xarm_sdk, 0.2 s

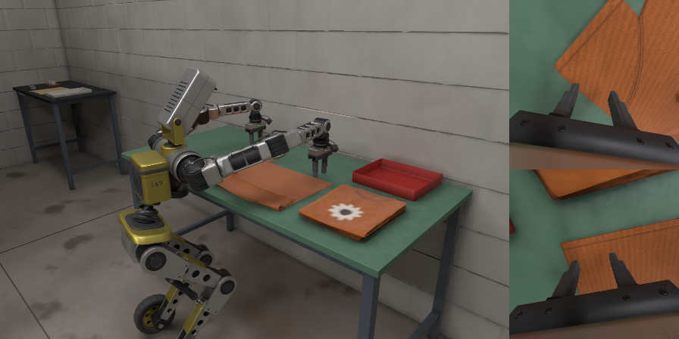R 594 -242 869, 0 0 -100, -97 -25 0, 50. L 587 284 864, 0 0 -100, -97 -25 0, 50. Base. Camera -432 -1464 1506, 46 81 -36, 86 -51 -2
right.set_servo_cartesian([594.2, -242.4, 869.4, -179.9, 0.0, -75.7])
right.set_gripper_position(389)
left.set_servo_cartesian([586.9, 283.6, 864.1, 179.8, 0.0, -75.6])
left.set_gripper_position(388)
base.move(0.0, 0.0, 0.0)

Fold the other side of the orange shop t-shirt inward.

left.set_servo_cartesian([586.9, 283.7, 864.1, 179.8, 0.0, -75.6])
base.move(4.4, 0.0, -0.1)
